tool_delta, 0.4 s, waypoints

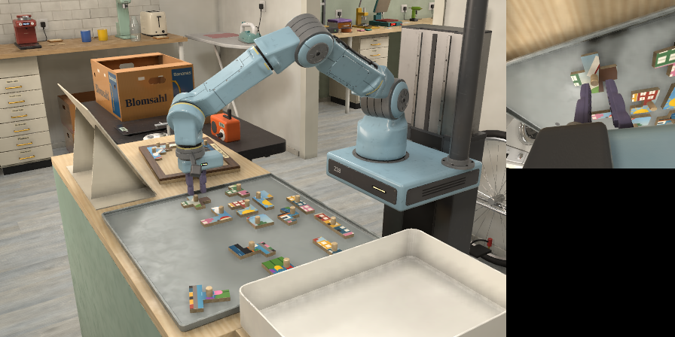R -161 510 1194, 0 100 1, 90 0 44, 21. Base. Camera 1417, -1 36 93, 100 2 0

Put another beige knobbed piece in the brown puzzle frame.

R501500516500500500500 B500500500
